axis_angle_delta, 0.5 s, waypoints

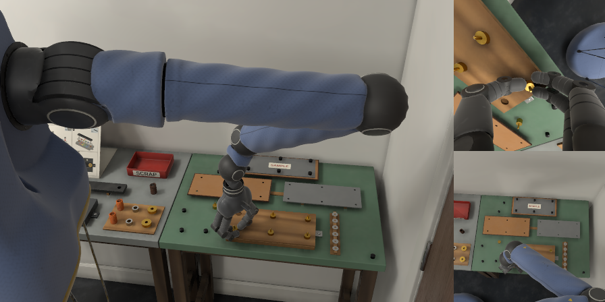R 382 -514 845, 10 -3 -100, -62 78 -8, 9, tips 0 -17 159, 15 12 159, -15 16 160. Base. Camera -705 -554 1909, 82 5 -57, 4 -100 -3

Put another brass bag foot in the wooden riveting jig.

position: 0.0 0.0 -0.1; gripper: 1.6; thumb: 0.0 -0.3 0.0; index: 0.0 0.5 0.0; middle: 0.0 0.3 0.0
